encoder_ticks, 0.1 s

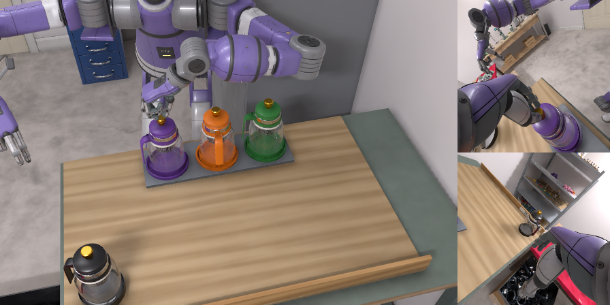R joints 119 71 -74 100 97 -69 -7, 533 -298 253, 0 0 -100, 82 58 0, 87, tips 15 -4 125, 24 97 126, 6 98 125, -10 40 66. L joints 118 49 -76 126 103 -64 -7, 378 33 230, 0 0 -100, -9 100 0, 9, tips 15 -35 125, 24 -60 126, 6 -58 126, -10 -40 66. Torso joints 398. Base. Camera 1325 257 1125, -67 -3 -74, -4 100 0
3400,2857,1206,3182,3147,1262,1973,87,15,-4,125,24,97,126,6,98,125,-10,40,66,3395,2601,1181,3484,3214,1316,1966,9,15,-35,125,24,-60,126,6,-58,126,-10,-40,66,398,0,0,2048

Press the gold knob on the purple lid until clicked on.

3400,2857,1206,3182,3147,1262,1973,87,15,-4,124,24,97,126,6,98,125,-10,41,66,3395,2601,1181,3484,3214,1316,1967,0,15,-41,125,24,-54,126,6,-52,126,-10,-40,66,398,0,0,2048
